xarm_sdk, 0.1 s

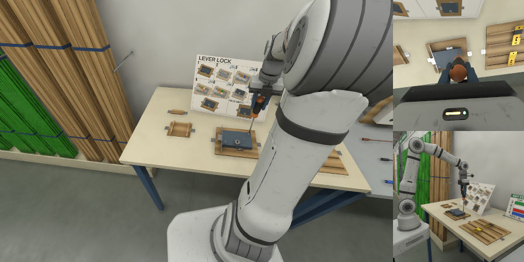R 463 -194 1087, 0 -1 -100, -35 -94 1, 33. Base. Camera 1 137 1506, 66 -11 -75, -16 -99 0
arm.set_servo_cartesian([463.3, -194.5, 1087.2, 179.5, -0.5, -20.7])
arm.set_gripper_position(253)
base.move(0.0, 0.0, 0.0)

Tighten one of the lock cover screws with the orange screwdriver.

arm.set_servo_cartesian([463.7, -192.4, 1087.7, 179.6, 0.0, 9.7])
arm.set_gripper_position(182)
base.move(0.2, 0.0, 0.0)
